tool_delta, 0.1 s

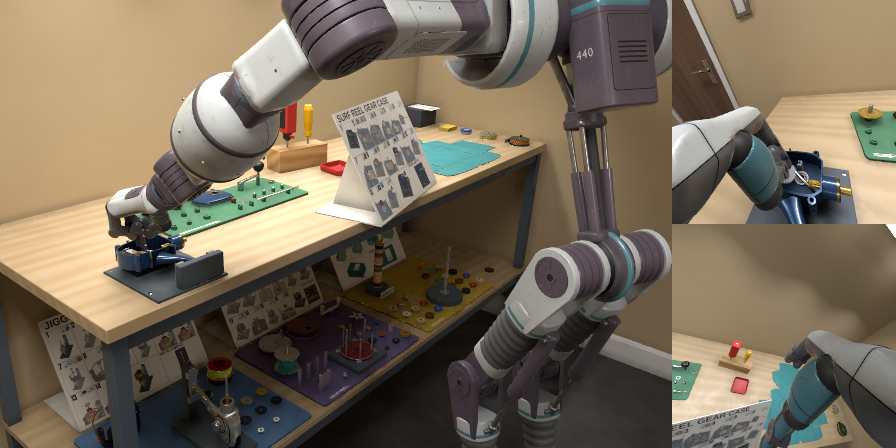R 166 17 1769, 0 100 0, -44 0 90, 119, tips 21 -14 152, 30 130 154, 6 130 155. L -377 512 1168, -7 92 37, 98 14 -14, 0, tips 30 -55 100, 26 -60 154, 8 -55 93. Base. Camera 584, 1 37 93, 100 -3 0

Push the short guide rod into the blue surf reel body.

R500501500t500500500 L502497496495495513500t501499501i500501500m500500500 B500500500
